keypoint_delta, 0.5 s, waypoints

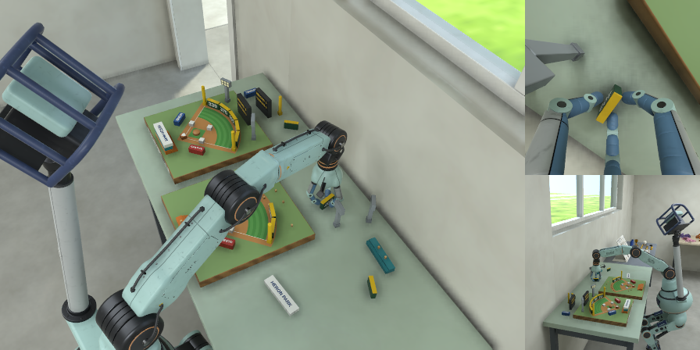R 186 1132 932, 5 100 -5, -68 7 73, 32, tips 0 -24 146, 21 12 146, -21 12 146. Base. Camera 1154, -1 74 68, 100 1 0

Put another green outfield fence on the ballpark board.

R500499500492502508509500492t500506501i495496501m506496501 B500500500
